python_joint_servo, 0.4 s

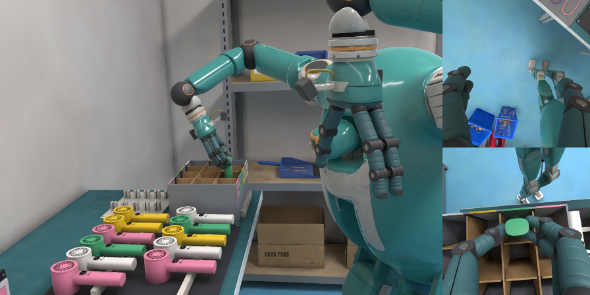R joints 78 103 -79 113 125 -87 -37, 276 -379 148, -43 27 -86, 52 85 1, 23, tips 0 -20 145, 12 21 146, -12 18 146. L joints 92 100 -54 115 -66 103 -47, 359 357 316, 0 0 -100, 0 -100 0, 126, tips 0 75 145, 12 -74 147, -12 -74 147. Torso joints 467. Base. Camera 720 868 497, -32 -92 -23, -94 34 -5
right.servo_j([1.362, 1.801, -1.384, 1.970, 2.174, -1.525, -0.642])
right.gripper.move(0.023)
right.move_thumb(0.000, -0.020, 0.145)
right.move_index(0.012, 0.021, 0.146)
right.move_middle(-0.012, 0.018, 0.146)
left.servo_j([1.606, 1.738, -0.937, 2.012, -1.144, 1.806, -0.822])
left.gripper.move(0.126)
left.move_thumb(0.000, 0.075, 0.145)
left.move_index(0.012, -0.074, 0.147)
left.move_middle(-0.012, -0.074, 0.147)
torso.move(0.467)
base.move(0.000, 0.000, 0.000)

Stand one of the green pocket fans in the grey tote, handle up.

right.servo_j([1.355, 1.798, -1.386, 1.970, 2.168, -1.515, -0.643])
right.gripper.move(0.007)
right.move_thumb(0.000, -0.009, 0.141)
right.move_index(0.012, 0.009, 0.142)
right.move_middle(-0.012, 0.014, 0.145)
